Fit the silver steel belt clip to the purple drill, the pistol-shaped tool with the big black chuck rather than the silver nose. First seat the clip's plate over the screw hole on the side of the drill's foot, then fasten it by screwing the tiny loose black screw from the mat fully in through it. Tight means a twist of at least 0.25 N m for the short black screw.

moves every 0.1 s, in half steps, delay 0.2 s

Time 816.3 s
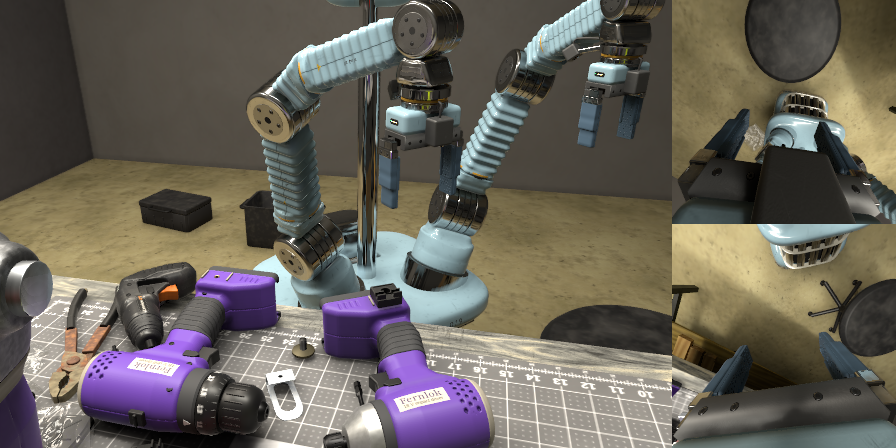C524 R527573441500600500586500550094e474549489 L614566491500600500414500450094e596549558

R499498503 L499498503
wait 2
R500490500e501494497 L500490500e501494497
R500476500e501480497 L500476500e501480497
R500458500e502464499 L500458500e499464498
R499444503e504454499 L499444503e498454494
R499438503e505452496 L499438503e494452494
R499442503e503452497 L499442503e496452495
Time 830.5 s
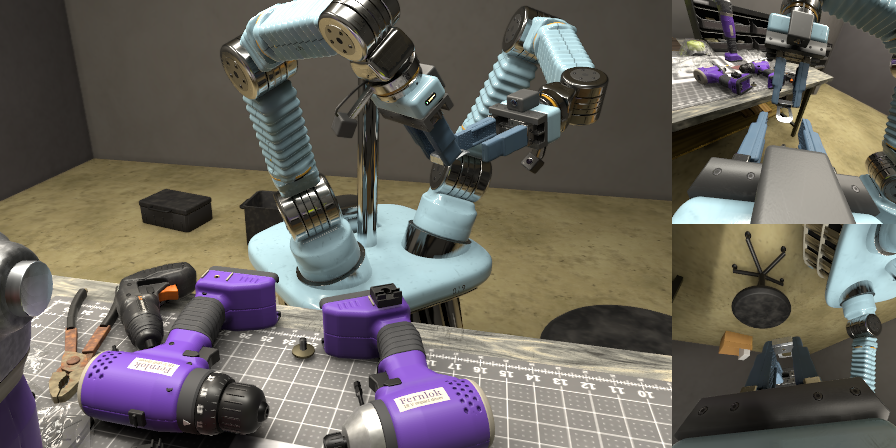C524 R534556438552579533446500584025e465529486 L543556443417521448447500585046e596528552

hold
hold
hold
L501496502500500500460
L501496502500500500460
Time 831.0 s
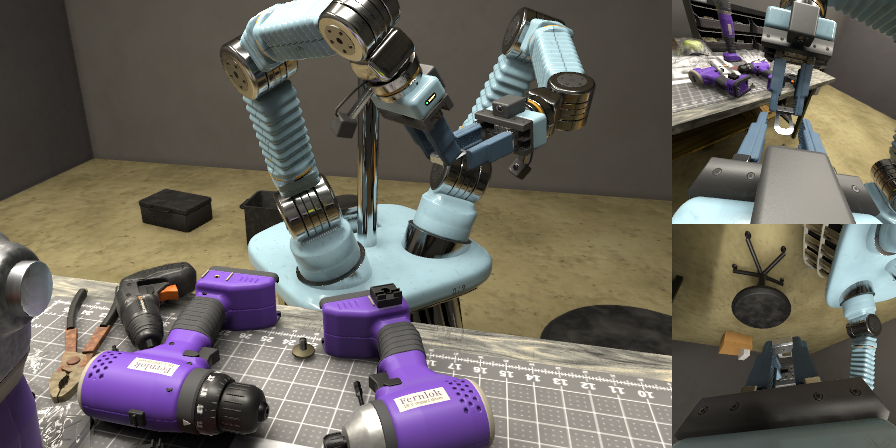C524 R534556438552579533446500584025e465529486 L538557440418521447446500584046e595528549

L501496502498500501460
L501498502498500501472
hold
R499496503502500499500 L501496502500500500500
hold
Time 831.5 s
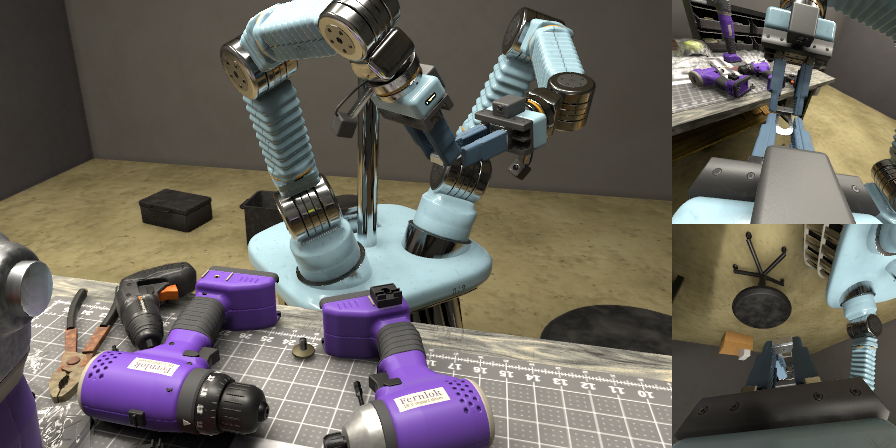C524 R534556438552579532447501585025e465529486 L538557440417521447446500584024e595528549

hold
R499498504500500500531
hold
R501496502
hold
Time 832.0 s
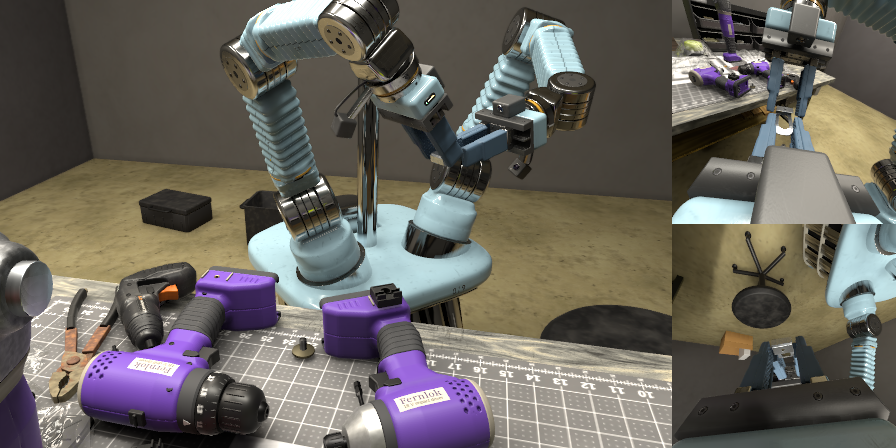C524 R534556438552579532447500585048e465529486 L539557440418521447446500584024e595528549

hold
hold
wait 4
L501498502519496513500
L501498502554486534500
L501498502583480552500
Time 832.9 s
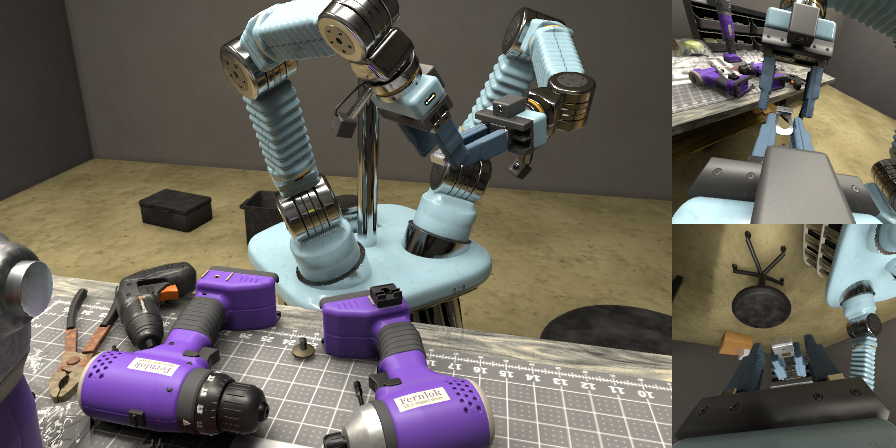C524 R534556438552579533447500585056e465529486 L539557440417521447446496584024e595528549

L501496502595476561500
L501496502597476562500
L499496503597476562500e489496499
R501500504499500503494 L499496504597476560500
R501502504494500508500 L499496503597476560500
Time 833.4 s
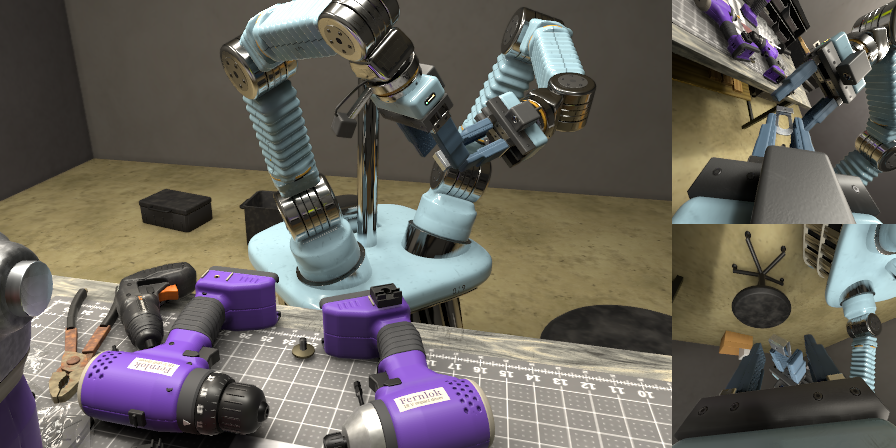C524 R534556438552579533447500585056e465529486 L539557440417520447452426547024e594528549

R501504504489500517500 L501498502597476562500
R501506502483500525500 L501498502597476562500
R501506502484500527500 L501496502597476562500
R501504504486500522500 L501496502597476560500
R501502504490500514500 L501496502597476560500
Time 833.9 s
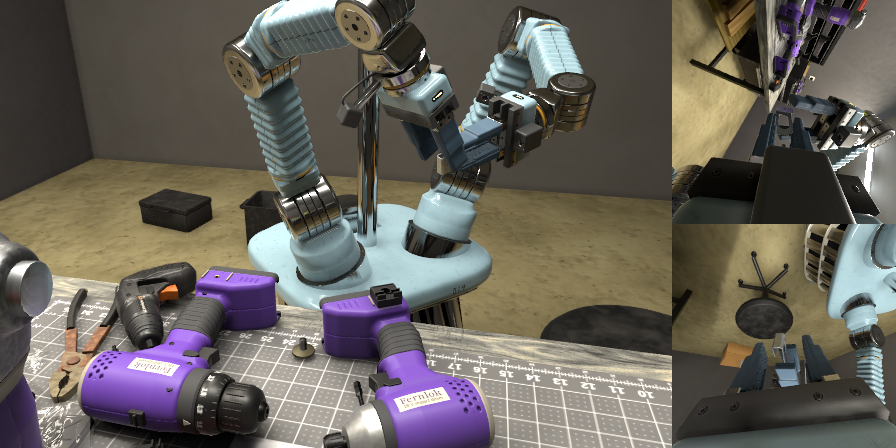C524 R534558438542587526447500585050e466529486 L538557440417521447497406467024e593527549

L501498502597476560500
L499496503597476562500
L499496503597476562500
L501496502576480548500
L501498502541490526500
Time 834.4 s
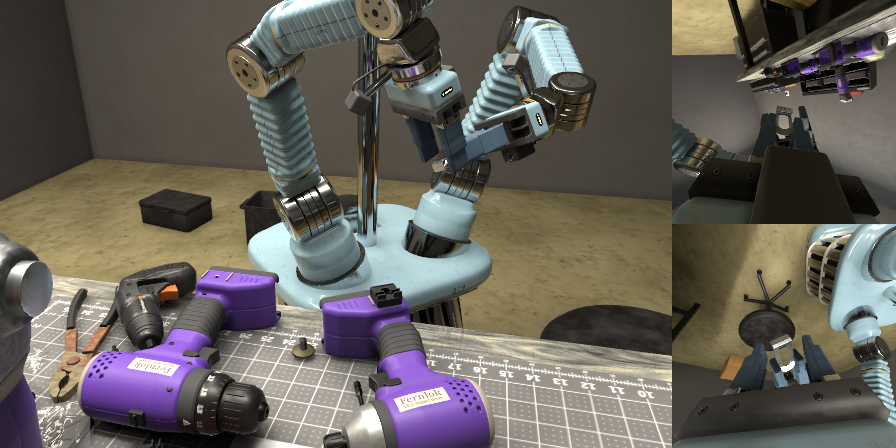C524 R535559438535591521447501585050e468529486 L538556440417521448548478415024e592527549

L501498502513496508500
hold
hold
R499496503500500500460
R501496502500500500460
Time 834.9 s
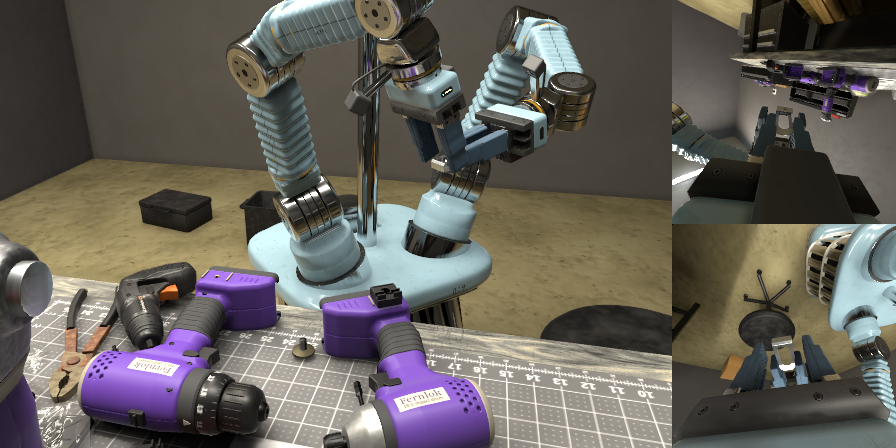C524 R535559438535591521447501585050e468529486 L539557440418521447554500416024e592527549

R501498502500500500460
R501498502500500500473
hold
hold
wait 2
L501496502500500500526
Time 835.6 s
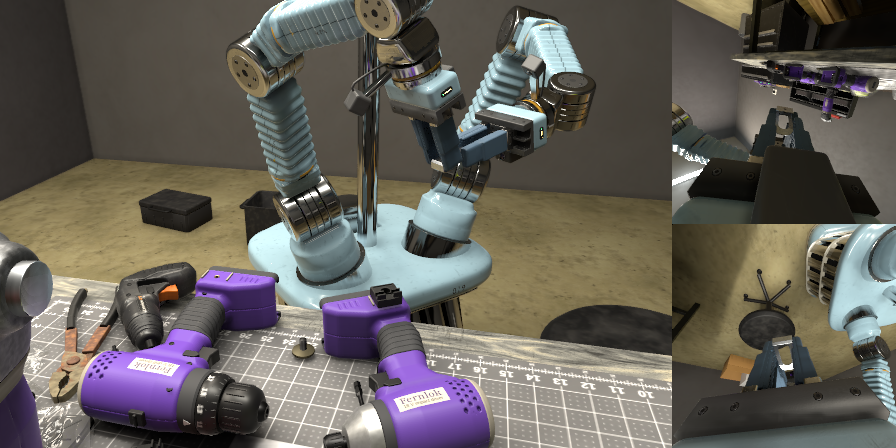C524 R535559438535591521447501585025e468529486 L538557440418521447554500416024e592527549

hold
hold
hold
hold
hold
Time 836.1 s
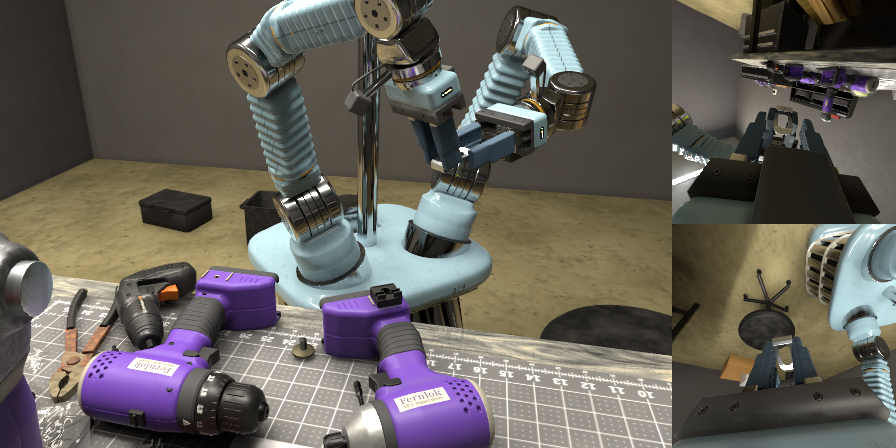C524 R535559438535591521447501585025e468529486 L539557440418521447554500416050e592527549

L501496504
L515494512
R498496501 L531490521
R485498494 L551484533
R471498482501502502500 L565480541
R454498465501518502500 L560482541
R445500449501538504500 L544488529
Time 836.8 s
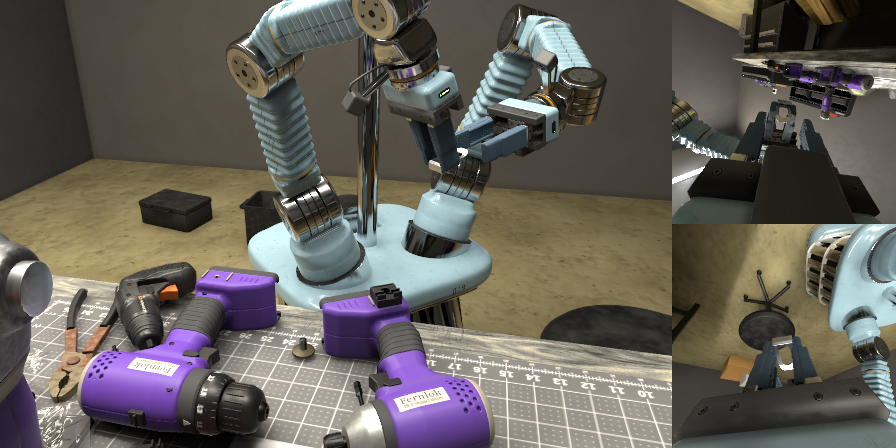C524 R533559437535591521447500585025e468529486 L545555445418521447554500416050e593526553

R440504440502560506500 L521492518
R445504438503572508500
R450504439503578508500 L501496502
R448502440503580508500
R444502441503582508500
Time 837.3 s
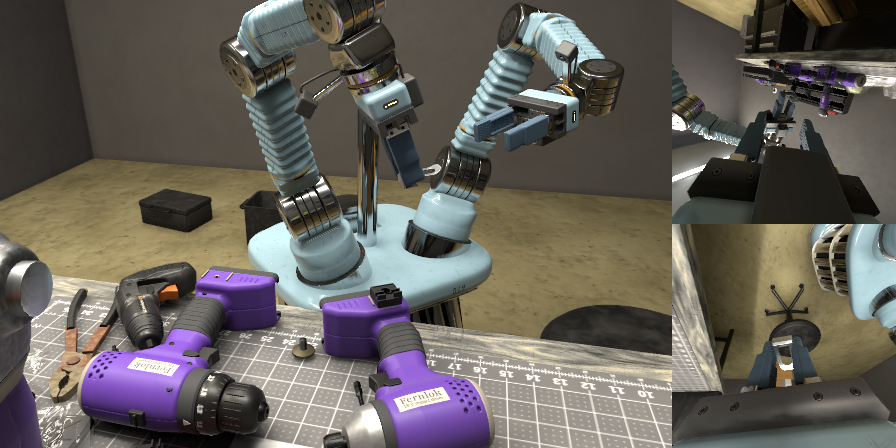C524 R520560424537593508485497599025e465529487 L553553450418521447554500416050e595526559

R440500442503582508500
R438498443504582507500
R434498444504580507500
R431498445505580509500
R427498447505580509500
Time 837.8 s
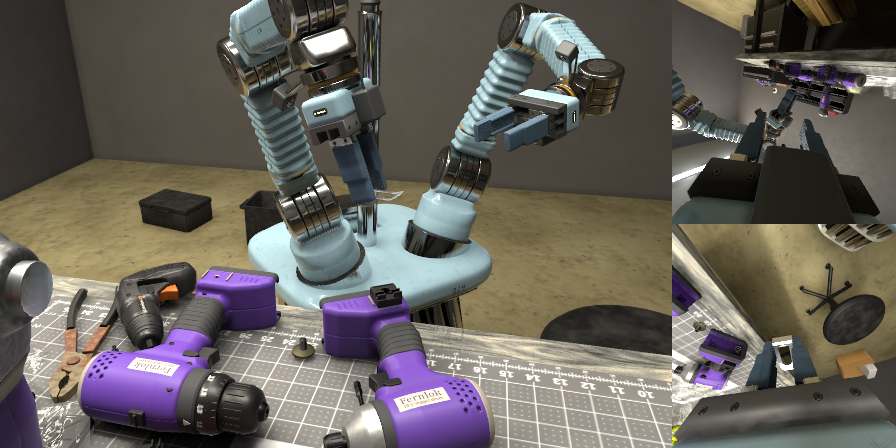C524 R506561409530595488551495586025e463529488 L553553449418521447554500416050e595526559

R424498450504580507500
R420500451504580507500
R411504450504582507500
R405510450504580507500
R399516452504574505500
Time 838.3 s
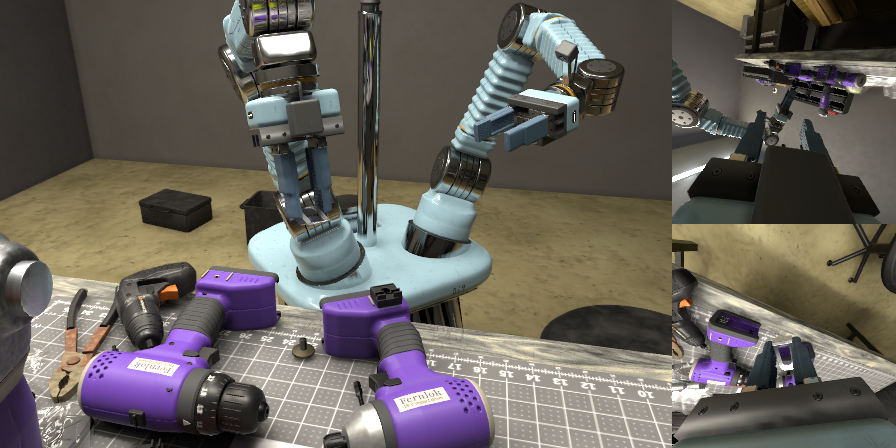C524 R488561396512597478594496534025e464531483 L553553449418521447554500416050e595526559

R401518458504566505500
R421514468503548503500
R449510479501532504500
R476504491501516502500
R491498499
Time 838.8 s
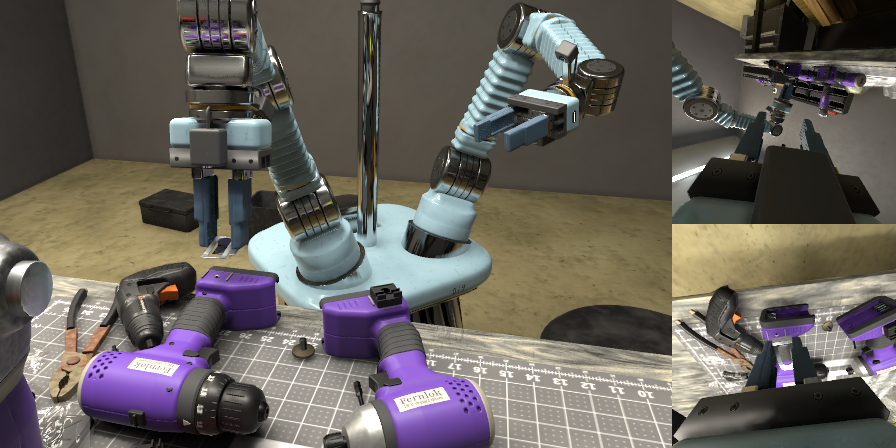C524 R466565385497598480598499481025e466537472 L553553449418521447554500416050e595526559

hold
hold
R501508502
R501520502
R501526504
R501522504
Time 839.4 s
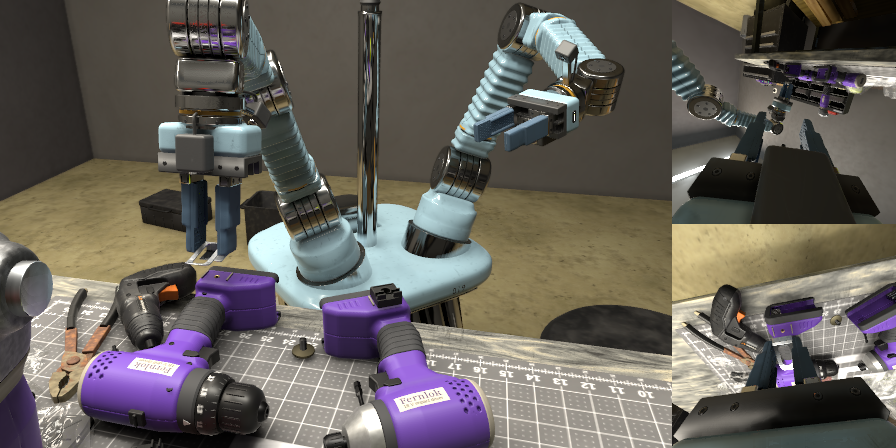C524 R464567384495598480597500477025e466538470 L553553449418521447554500416050e595526559

R501516504498500501500
R501512502
R501508502
R501510502
L501498502
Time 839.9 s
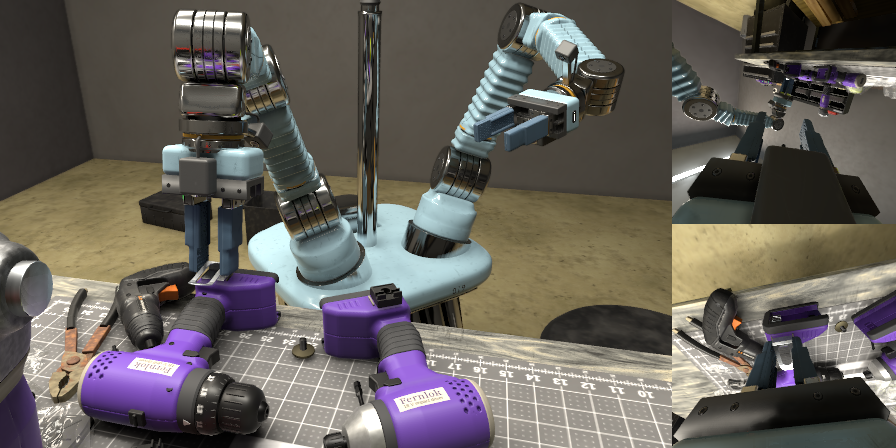C524 R464572384495598480597500477025e464536473 L553553449418521447554500416050e595526559

hold
hold
hold
R500510500502500499525
hold
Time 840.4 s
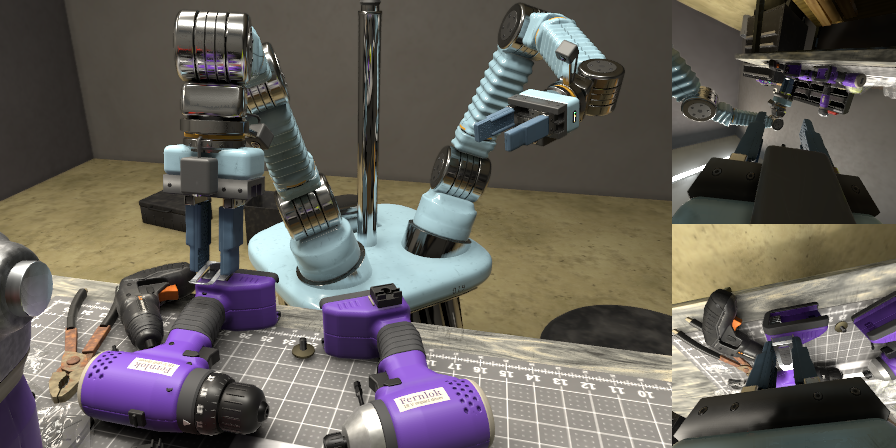C524 R464572384495598479597500477025e464536474 L553553450418521447554500416050e595526559

hold
hold
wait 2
R503488501
R503470501
R495456510502512499510
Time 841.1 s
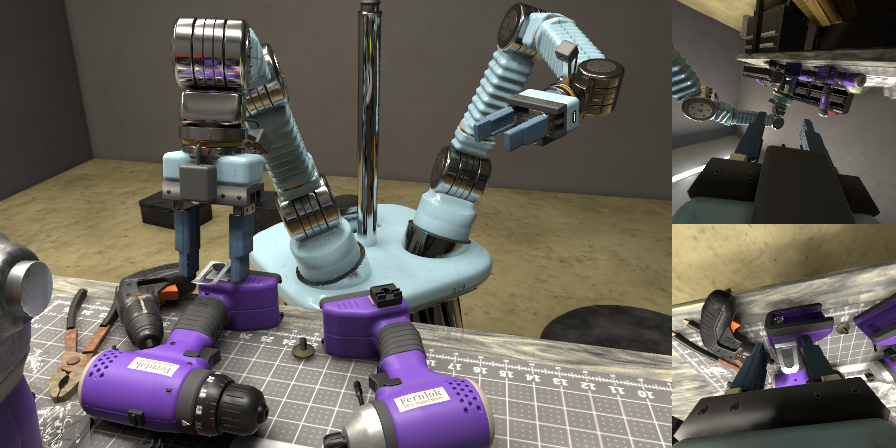C524 R464574384495598480597500476050e464536474 L553553449418521447554500416050e595526559

R484456527504530499500
R474470541508550499500
R469486551510562499500
R466502556512570498500
R466508560512572498500
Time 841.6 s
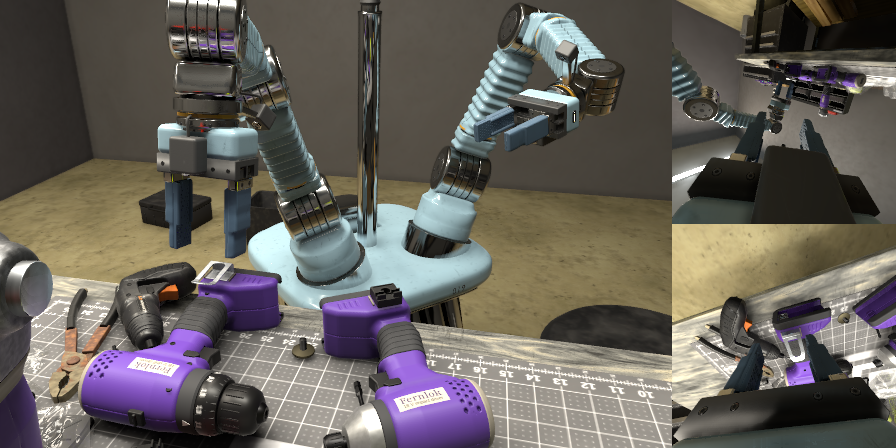C524 R461567388493598483592500460060e465536473 L553553449418521447554500416050e595526559

R467514558512568498500
R469522553510564499500
R478532539508548497500
R489536523504526499500
R497530510
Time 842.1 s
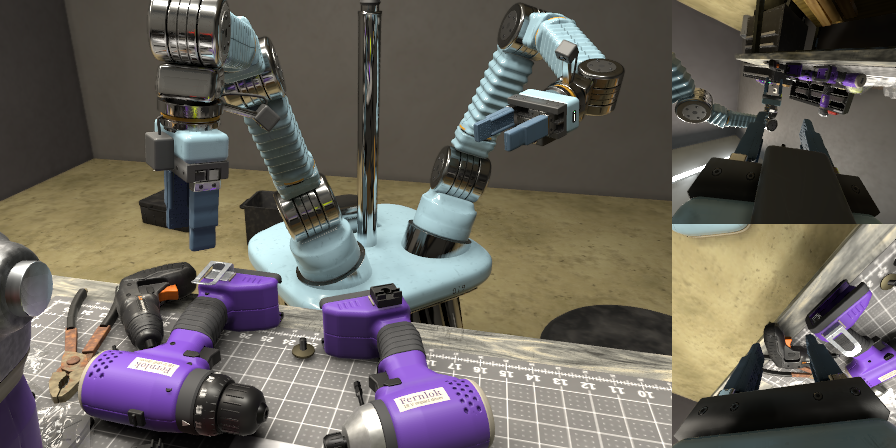C524 R453570401489599498555505417060e462533479 L553553449418521447554500416050e595526559

hold
R501500502
hold
hold
R499514503
R498530501
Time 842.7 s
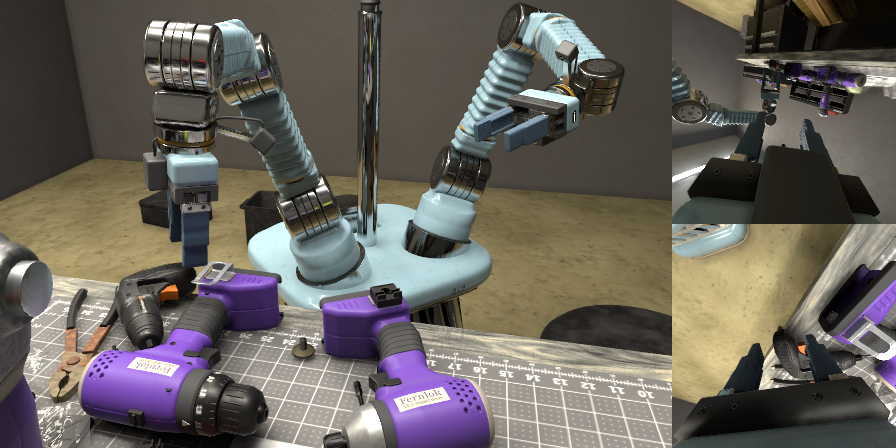C524 R451576404490599501545506411060e461532481 L553553449418521447554500416050e595526559

R496542501
R497542503
R497540503
R497532503
R499518503
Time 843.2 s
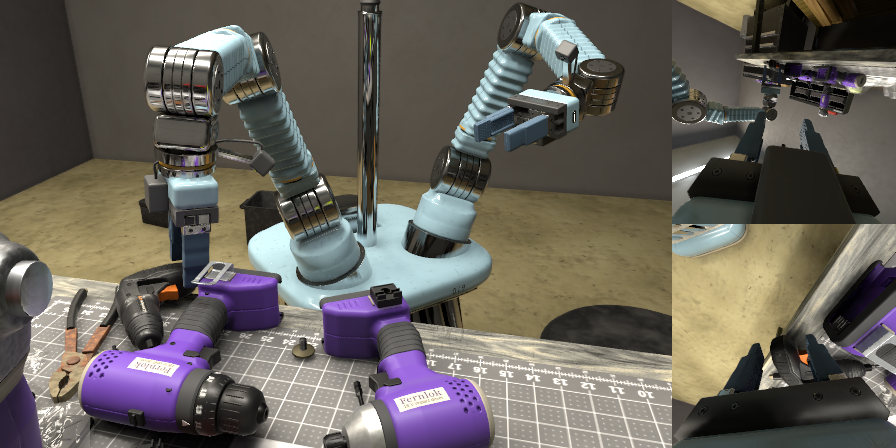C524 R451584403490599502545506411060e460532482 L553553449418521447554500416050e595526559

R499504503
hold
R501496502500500500460
R501496502500500500460
R501496502500500500460
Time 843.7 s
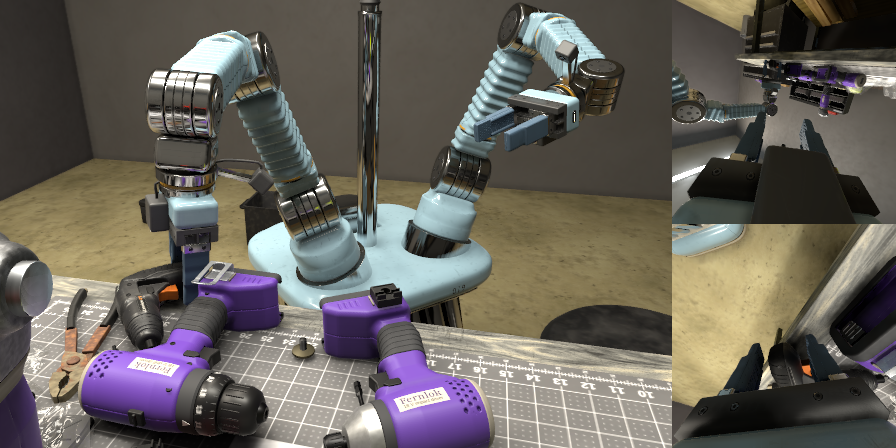C524 R450589404490599501545506411060e460532483 L553553449418521447554500416050e595526559

R501496502500500500460
R501496502500500500490
R501496502500500500490
R501496502500500500490
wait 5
R496490512 L503496508491500492515
R491484522 L505496513482498483500
R485474530498500501500 L506492523468498469500
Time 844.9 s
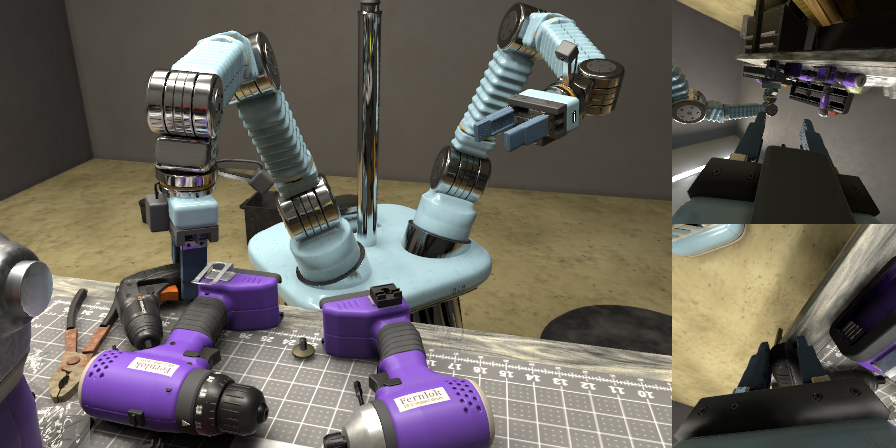C524 R450589404490599502545506411037e460532483 L553553449418521447554500416050e595526559

R487464530 L506492530455498456500
R491438522 L508490535445498445500
R497410516498498501500 L510490537439496438500
R510386511498490505500 L511488539438496437500
R532376512496480512500 L511488539438496437500
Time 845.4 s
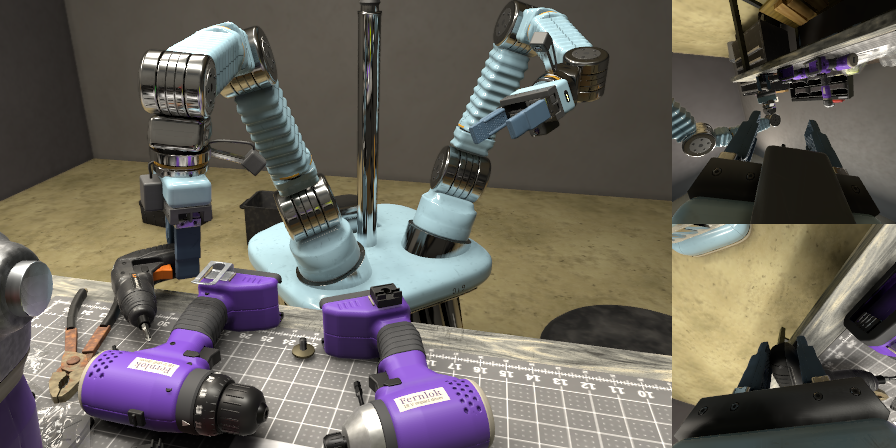C524 R447583409490599502545506411037e458530488 L554552454425527439549461422065e595525570

R563384510494464521500 L511486539436496437500
R587402508493448530500 L511484539437498439500
R595426506491438535500 L510486535438500437500e513520563
R586446504488436538500 L508486531441502433500
R572464505484438541500 L504490524443504431500
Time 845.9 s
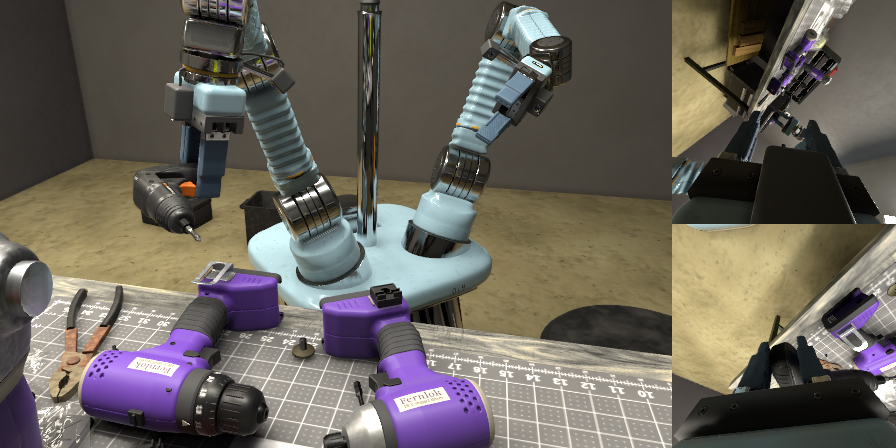C524 R460555411476597494567512426037e463529489 L557549464444525421511408463065e595528591

R563476506483440542500 L504492518446508430500
R559484505480440541500 L499494509450512428500
R556486504480440541500 L499496503451514426500
R556486504480440541500 L497498499453514425500
R556486504480440541500 L497498499455516424500
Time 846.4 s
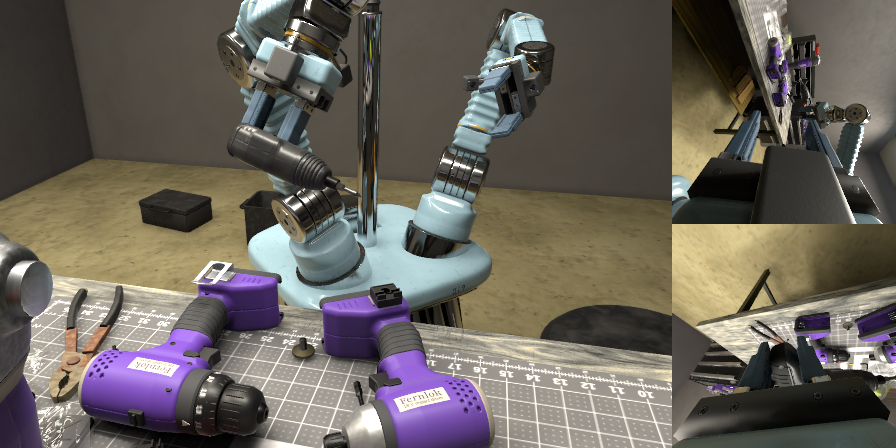C524 R475549412456584467587530461037e462527496 L558548468451518415460408504065e599531597

R555486507478440539500 L497498497457516424500
R556484508478440539500 L497498497457514424500
R558484510475440538500e472502548 L497498497458514428500
R561482511474440536500 L497498499462514437500
R561482513474440536500 L498498501471510451500
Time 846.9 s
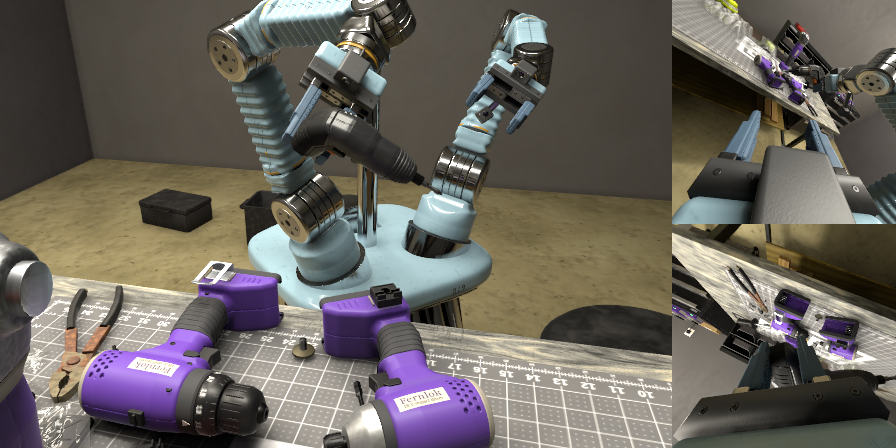C524 R489546413458559431582557498037e455526506 L557548467451518415418458538065e601532596

R560480515474440536500 L498498501480506467500
R561480517472440535500 L500496500490502482500
R561478519471440533500 L497498499
R561476519471442533500 L492500488
R560476522469442534500 L482504472
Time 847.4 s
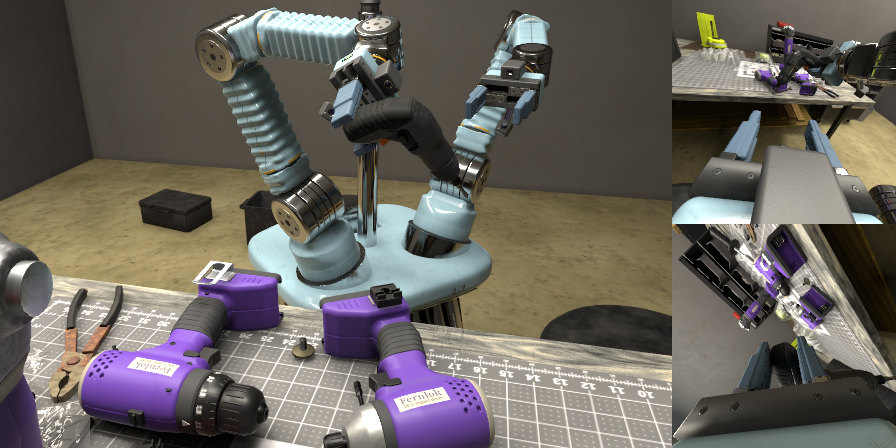C524 R504543416486531406554582519037e447528518 L557548466451517414413499550065e602532595

R561474524469440532500 L470506449
R558474527468440530500 L459510436
R556474527470442529500 L463510441
R552478529471446527500 L473506457
R541480522477458520500 L488500479
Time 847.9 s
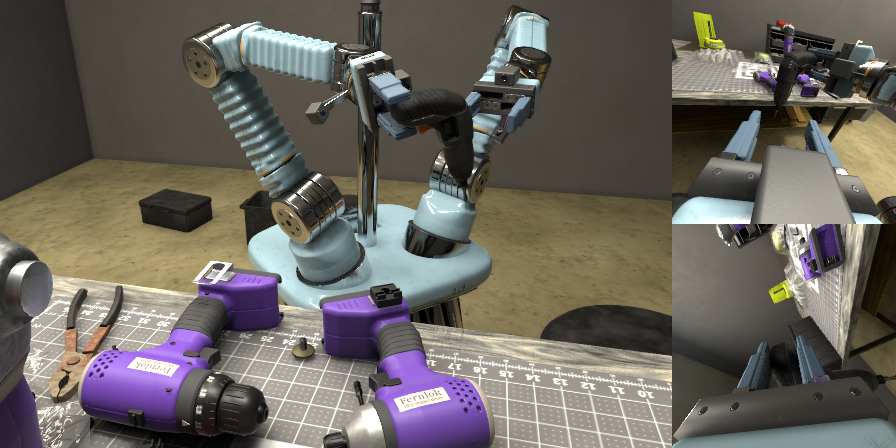C524 R519538422529508405519597514037e438533526 L552550457451518415413500550065e599528585

R529484516484470514500
R513488508492484507500
hold
hold
hold
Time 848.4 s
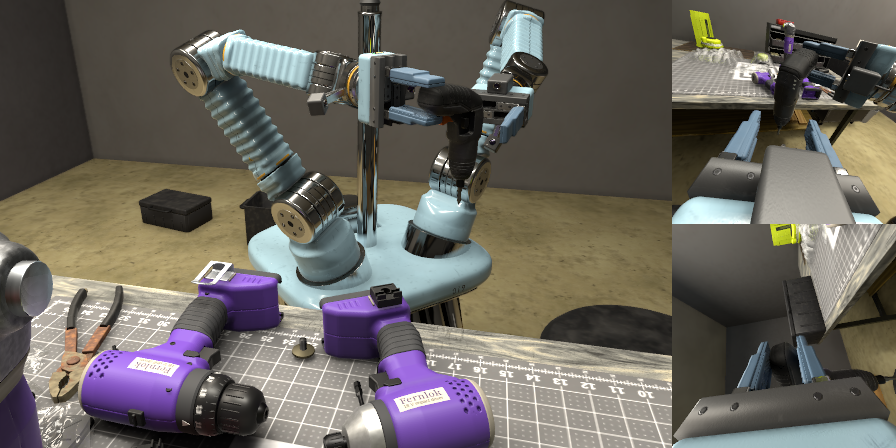C524 R529535426558500419499600500037e433536525 L548551451451517414413500549065e594526578

L499496503
L498496501
R499494503 L493500492
L487502479
L478506465
L471508457498500501500
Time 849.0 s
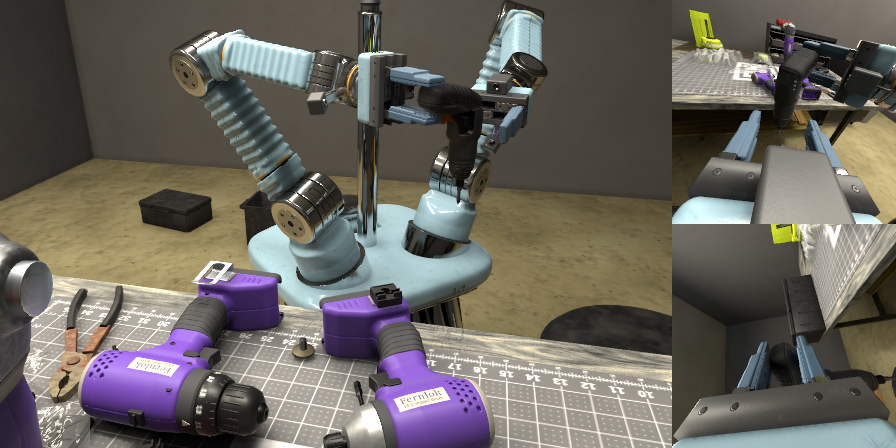C524 R528535426558500419499600500037e433536525 L547551450451517414413500549065e594525578

L469510452
L469508453
L476506462
L481504470
L490500484
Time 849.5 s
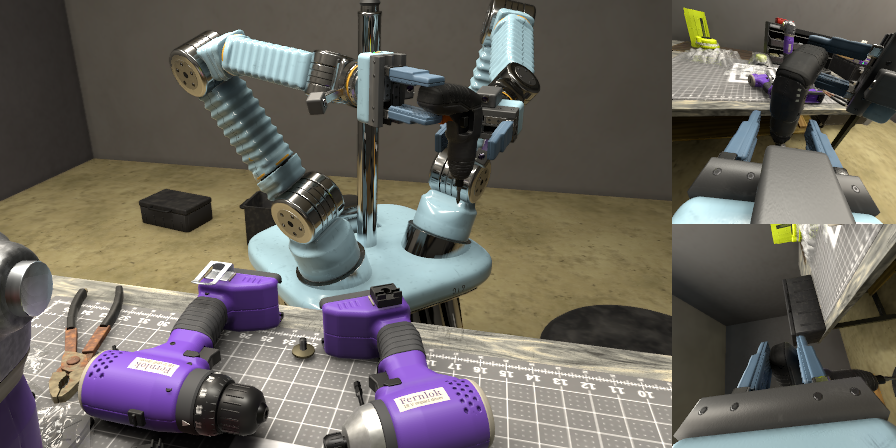C524 R528535426558500418499600500037e433536526 L540554438451517414413500549065e585523564

hold
hold
L501496504500500500460
R501496502501500497500 L501496502500500500460
L501496502500500500460
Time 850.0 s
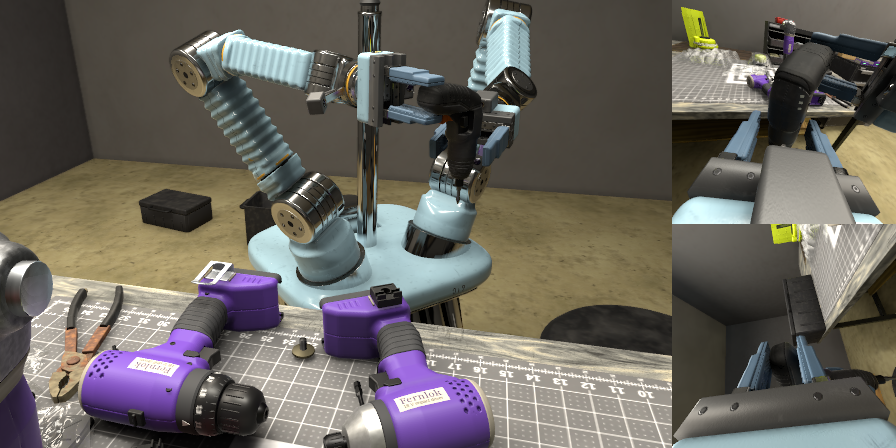C524 R528535426558500419499600500037e433536526 L539555436451517414413500549059e583523562

L499498503500500500460
L499498503500500500490
L499498503498500501490
L501496502500500500490
L501496502500500500500
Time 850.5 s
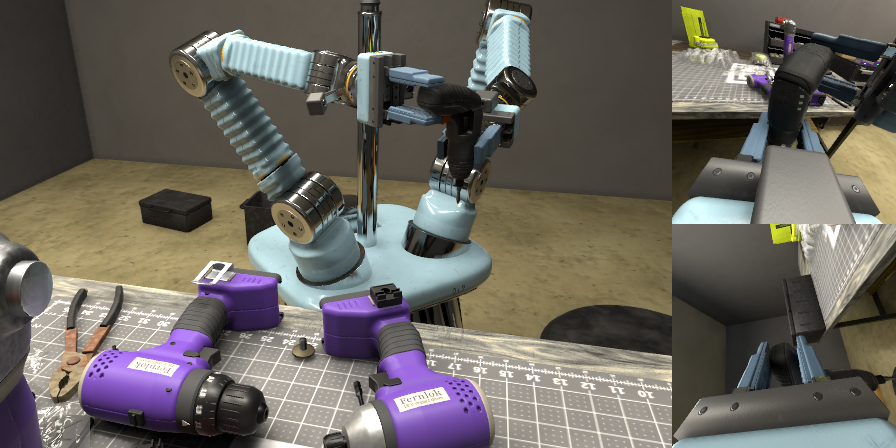C524 R528535426558500419500600500037e433536525 L539555436451517414413500549042e583523562

R501496502499500498525
hold
hold
R501496504
hold
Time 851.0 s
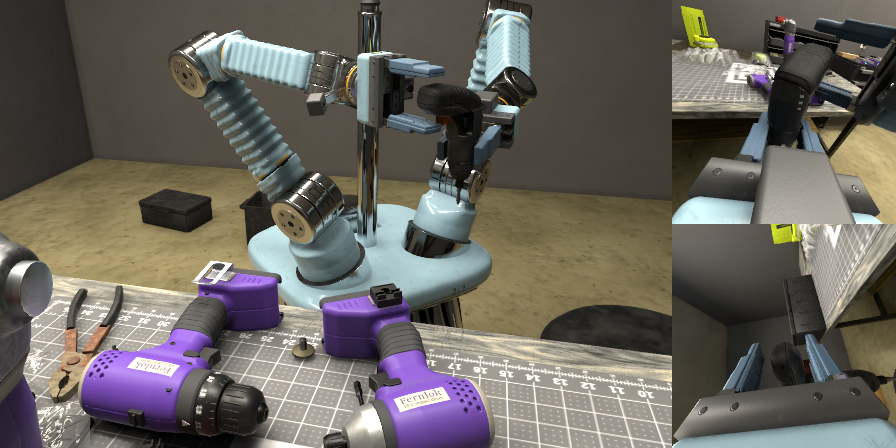C524 R528535426558500419500600500062e433536525 L539555436451517414413500549042e583523562

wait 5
L501494504
hold
hold
hold
R486496513
R469496526500502500460
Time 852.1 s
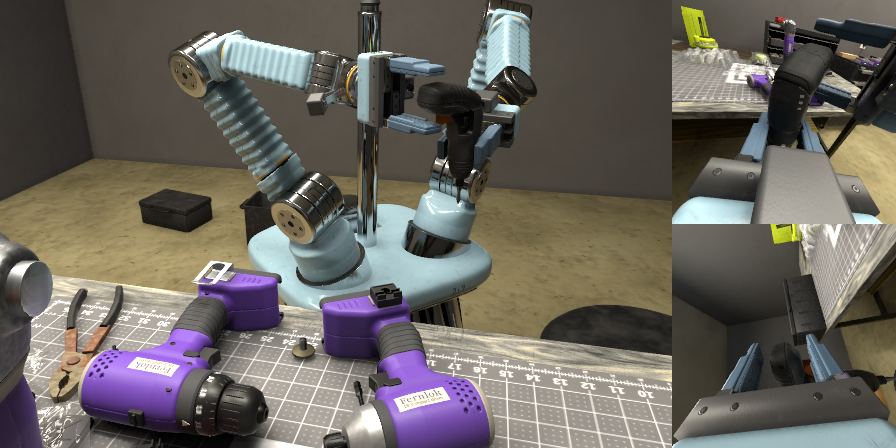C524 R528535426558500419500600500062e433536525 L539555436451517414413500549042e583523562

R438500536506506498460
R421504535511512496460
R431508513519518494468e568492618
R456508488522522490500
R472510467526524489500
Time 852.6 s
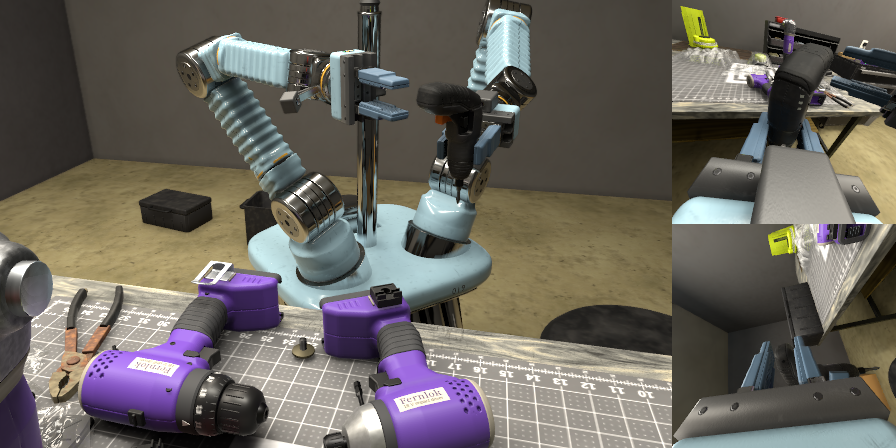C524 R514536432552504415503600507016e435539545 L539554436451517414413500549042e583523562

R469514460529528486500
R462522450538536483500
R454526440546544480500
R450528439549548477500
R445530438550548474500 L501496502501500504500
